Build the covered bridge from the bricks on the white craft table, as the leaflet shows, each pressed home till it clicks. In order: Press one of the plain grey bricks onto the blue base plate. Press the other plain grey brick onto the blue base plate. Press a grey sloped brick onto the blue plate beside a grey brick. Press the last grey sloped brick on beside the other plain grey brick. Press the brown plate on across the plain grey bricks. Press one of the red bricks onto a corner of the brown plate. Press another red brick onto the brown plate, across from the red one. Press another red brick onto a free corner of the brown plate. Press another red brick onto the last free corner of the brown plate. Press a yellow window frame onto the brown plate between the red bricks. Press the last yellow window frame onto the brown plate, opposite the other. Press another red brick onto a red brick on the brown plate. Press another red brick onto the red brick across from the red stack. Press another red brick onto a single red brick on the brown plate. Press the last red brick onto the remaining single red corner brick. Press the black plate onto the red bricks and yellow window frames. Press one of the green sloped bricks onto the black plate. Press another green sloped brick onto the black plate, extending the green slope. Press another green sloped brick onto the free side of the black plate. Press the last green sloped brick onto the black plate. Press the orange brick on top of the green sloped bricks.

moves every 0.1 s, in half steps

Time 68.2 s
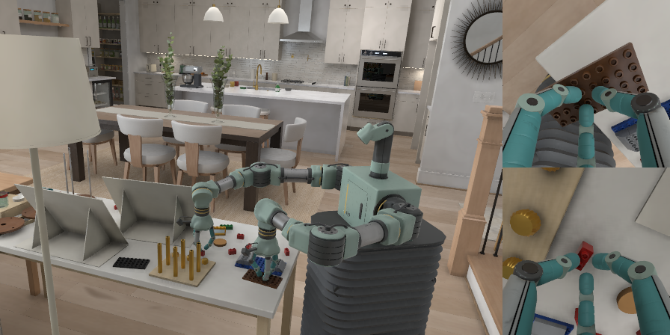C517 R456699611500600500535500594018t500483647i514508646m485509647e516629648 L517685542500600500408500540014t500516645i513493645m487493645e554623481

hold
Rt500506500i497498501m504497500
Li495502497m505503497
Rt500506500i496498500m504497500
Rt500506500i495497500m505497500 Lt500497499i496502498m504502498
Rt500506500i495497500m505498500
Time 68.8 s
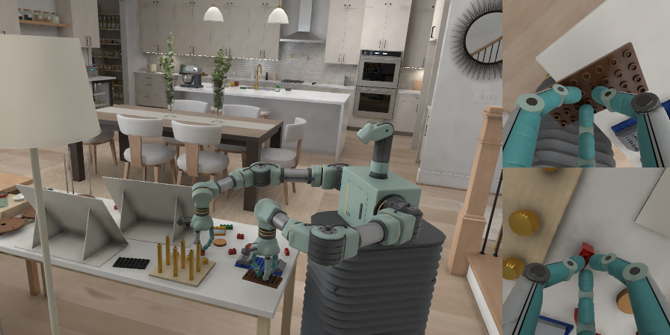C517 R456699611500600500535500594006t500490647i510506647m490506647e516629648 L517685542500600500408500540014t500516645i513493645m487493645e554623481

Rt500506500i495497500m505498500
Ri495497499m505497499
Rt500504498i495497497m505497497
Rt500507495i491494494m508494494
Rt500509494i488492492m511493492
R504490500 L504498521
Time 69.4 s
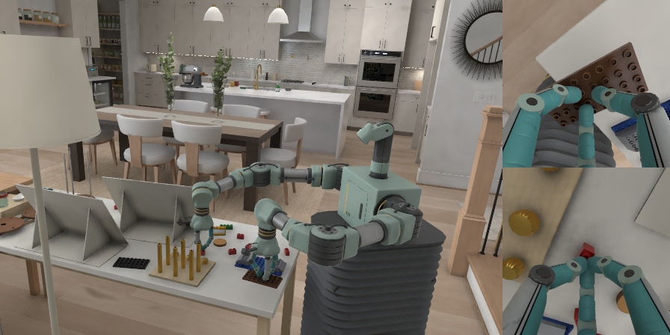C517 R456699611500600500535500594000t500493647i506505647m494505647e516629648 L517686541500600500408500540014t500516646i513493645m487493645e554623481

R504474500 L505500557500498500500
R504450500 L505502602500496500500
R504428500 L504504639500492500500
R503416499 L505506663500490500500
R503414499 L508506674500488500500
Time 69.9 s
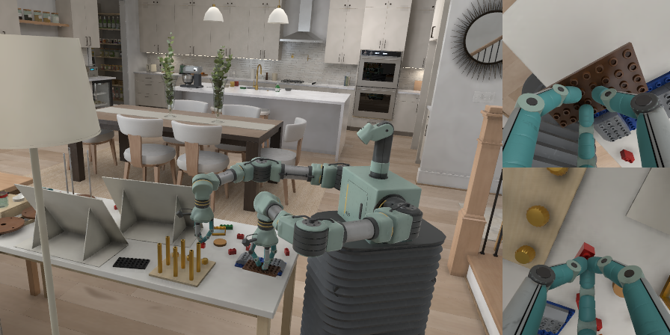C517 R456688611500600500535500594000t500494647i506505647m494505646e516623649 L518687563500600500407500536014t500516646i513493645m487493645e546624495

R503428499 L507508671500488500500
R504452500 L508510660500490500500
L507518634
L507526596
L505528557502498501500
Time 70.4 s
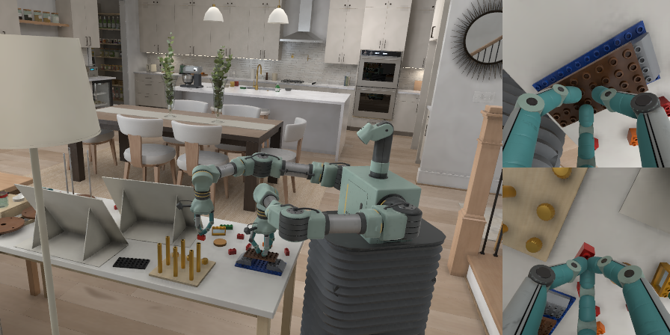C517 R456681611500600500535500594000t500494647i506505647m494505646e516618648 L519690590501600499405501532014t500516646i513493645m487493645e538627522

L502522527
hold
L502504501
L503500499
hold
hold
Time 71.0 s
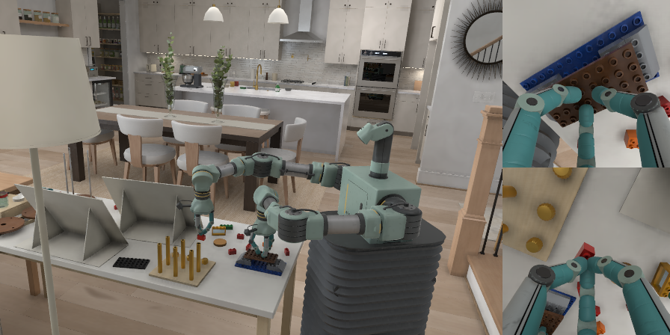C517 R456681611500600500535500594000t500494647i506505647m494505646e516618648 L518693593500600500405500531014t500516646i513493645m487493645e537630525

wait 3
R506498499 L502496497
hold
hold
R504496498
hold
hold
L504504498
L504510498500498500500
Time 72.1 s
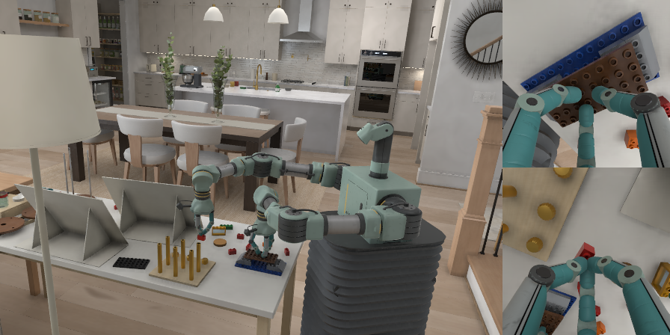C517 R456681611500600500535500594000t500494647i506505647m494505646e516618648 L519693592500600500405500531014t500516646i513493645m487493645e537630525

L506514499
L506512499
hold
hold
L503500499
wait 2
L503506499t500495498i494503497m506503497
L503514499t500494497i493504496m507504496
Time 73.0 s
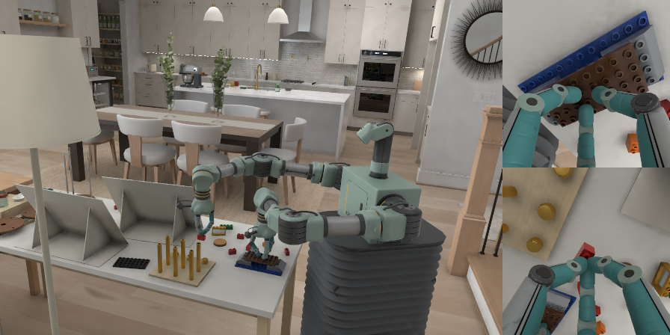C517 R456681611500600500535500594000t500494647i506505647m494505646e516618648 L519695592500600500405500530014t500516646i513493645m487493645e538631525

L503520499499500497500
L503526499
L503532499499500494500
L500536500
L500540500499502494500
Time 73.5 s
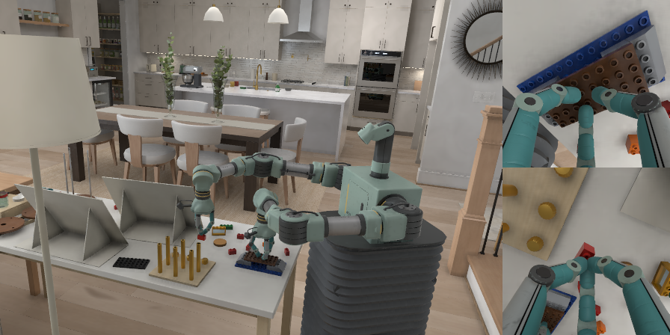C517 R456681610500600500535500594000t500494647i506505647m494505646e516618648 L519696592501600500405501530015t500516645i514492644m487492644e538632525

L503544499499502494500
L503546499
L503544499498500496500
L503544499498500496500
L506542499
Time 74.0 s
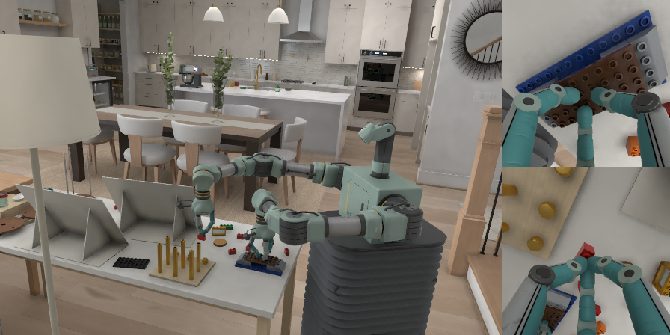C517 R457681610500600500535500594000t500494647i506505647m494505646e516618648 L518696592503600500405503530015t500515644i514491643m487491643e537632526

L506532499498502499500
L506520499499502502500
L506508499501502503500
L506498499501500506500
L506496499
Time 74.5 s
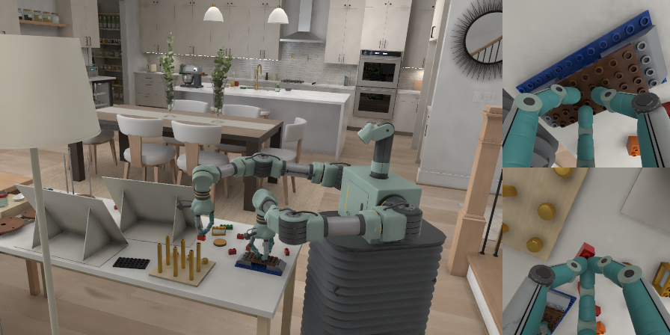C517 R456681611500600500535500594000t500494647i506505647m494505646e516618648 L519696592502600500405502530015t500515644i513491644m487491644e538632525

Le501510494
hold
hold
hold
R506498499502502501500
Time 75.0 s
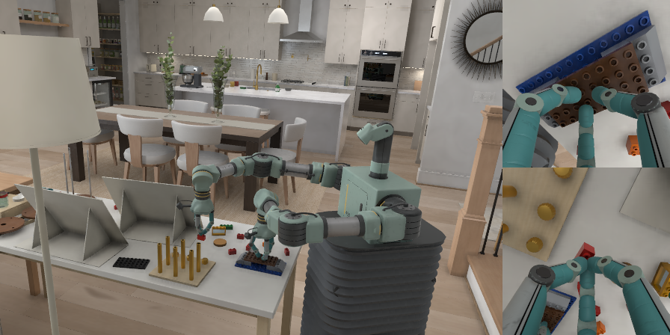C517 R456681611500600500535500594000t500494647i506505647m494505646e516618648 L519696592500600500405500530014t500516645i513492644m487492644e538633525

hold
Lt500496498i494503498m505503498
R503498499500500500500 Lt500497499i496502499m504502499
Lm504503498
Lt500496498i494503497m505503497
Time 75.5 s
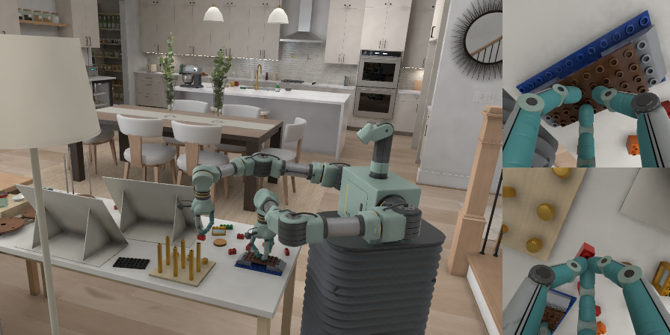C517 R456681611500600500535500594000t500494647i506505647m494505646e516618648 L519696592500600500405500530014t500516645i513493645m487493645e538633525

Lt500495498i493504497m506504497
R508496498 Lt500494497m507504496
R537496493 Lt500496498i496502498m504502498
R572498486 L503498499t500501500i500499500m499500500
R612498478500498500500e514500581 Lt500503501i504498502m496498502
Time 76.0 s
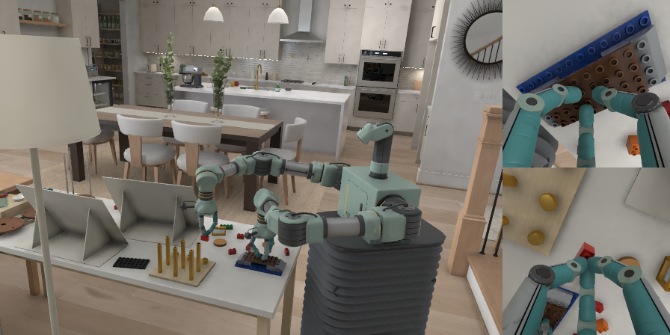C517 R462681609500600500535500594000t500494647i506505647m494505646e517617652 L519696592500600500405500530015t500517645i513493645m487493645e538633525

R639498473 L503494499i504497502m495497502
R657498470500498500500 L505478491t500504502i505497502
R668498467500496500500 L510454480i502499501
R671500466 L522428453
R674500466 L537408424t500499500
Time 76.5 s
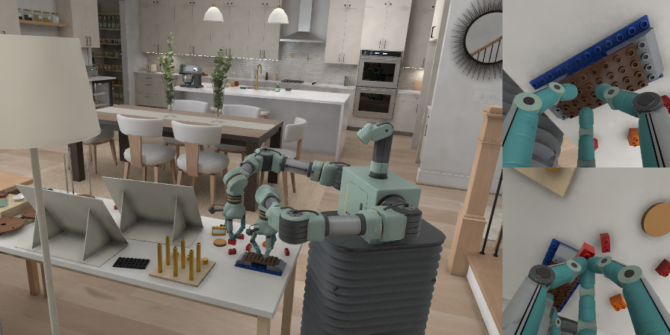C517 R491682604499600500533500594000t500494647i506505647m494505646e520617667 L521689589500600500405500530024t500521647i518490647m483490647e538629522

R674502466501496498500 L550398399
R674502466 L557394385
R667506469 L561394378
R654508470499498497500 L563394374
R624516478 L564396373
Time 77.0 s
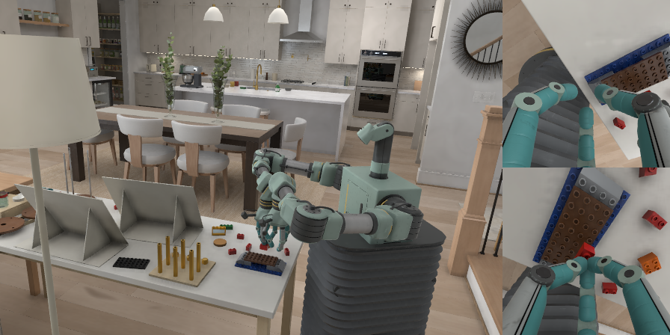C517 R520683598499600501532500595000t500494647i506505647m494505646e520619668 L530671569500600501405499530024t500519647i518490647m482490647e544616500

R588522483 L562396372
R553524490 L562396372
R526518495 L561396373
L563396374
L563396374
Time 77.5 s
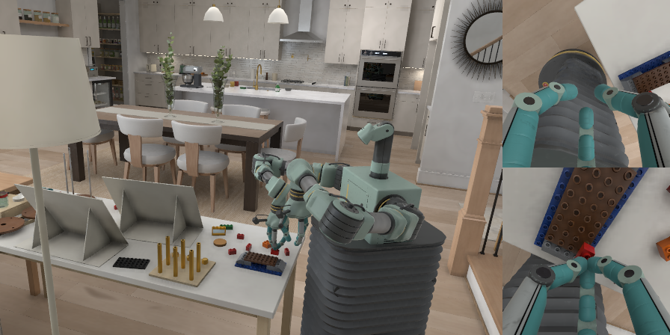C517 R532687596500600500532500595000t500494647i506505647m494505646e519623664 L543650542500600501405499530024t500519647i518490647m482490647e561603478

L564398373
L566398374
L565398375
L564398377
L557408387
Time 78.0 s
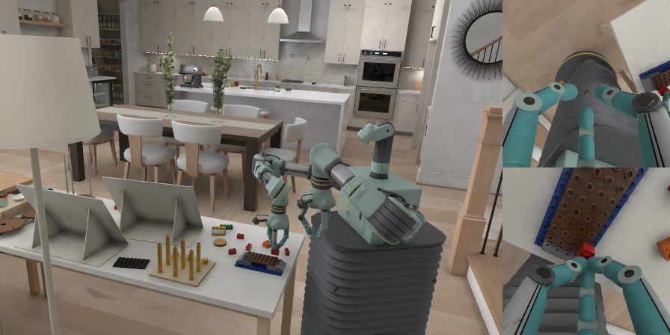C517 R532687596500600500532500595000t500494647i506505647m494505646e519623665 L555630517500600501405500530024t500519647i518490647m482490647e586593460

L551422402
L536446433
hold
L508486486
hold
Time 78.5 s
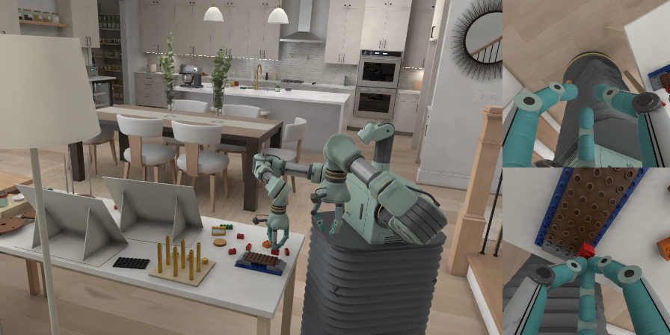C517 R532687596500600500532500595000t500494647i506505647m494505646e519623665 L560622506500600501405500530024t500519647i518490647m482490647e600590455

hold
hold
L503498502
hold
L502498504
R501498503 L501498506
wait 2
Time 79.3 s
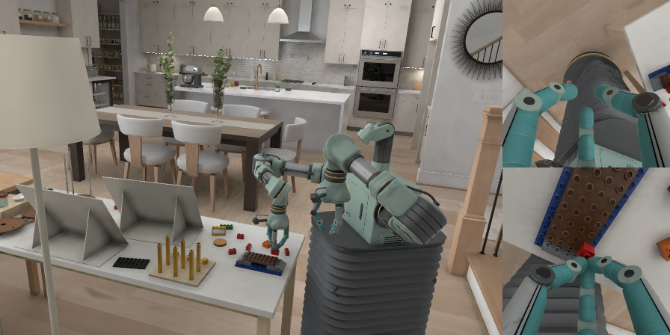C517 R532687596500600500532500595000t500494647i506505647m494505646e519623665 L560622506500600500405500530024t500519647i518490647m482490647e600589455

R501498503
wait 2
R497504501
R496508500499498502500
R497512498
R498512499
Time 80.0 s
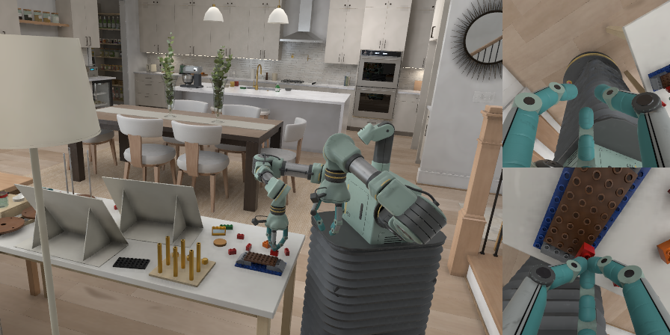C517 R531688596500600500531500595000t500494647i506505647m494505646e519623665 L560622507500600500405500530024t500519647i518490647m482490647e600589455

R500510500
R502508501
hold
hold
hold
